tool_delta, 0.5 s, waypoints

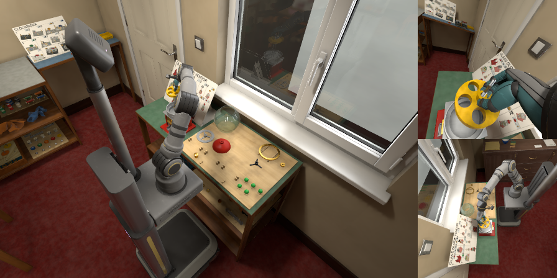R -191 807 1139, -34 94 -2, -4 1 100, 11, tips 12 25 104, 19 49 105, 5 48 104. Base. Camera 1920, 0 74 68, 100 0 0

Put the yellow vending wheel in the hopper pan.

R465500601500501499489t503516495i498490496m500494498
